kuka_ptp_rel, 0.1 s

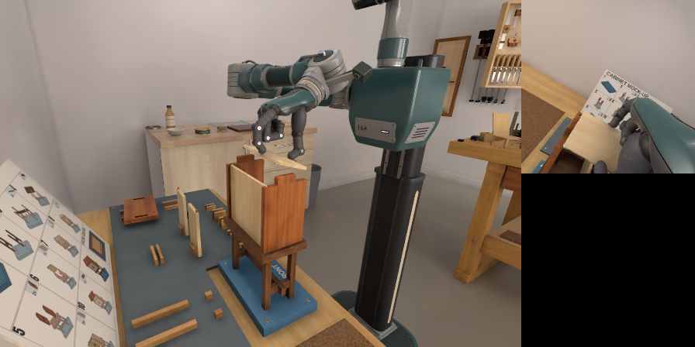R joints 95 17 -85 116 41 -92 99, 517 121 292, 30 17 -94, 95 -1 30, 34, tips 15 13 112, 15 80 114, 6 45 63, -10 42 56, -22 42 51. Torso joints 680. Base. Camera 788 511 418, -49 -81 -32, -86 52 2

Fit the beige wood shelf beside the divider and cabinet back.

PTP_REL {A1 -0.51, A2 0.61, A3 -0.34, A4 0.92, A5 -1.15, A6 0.64, A7 0.42}
GRIP(19.3)
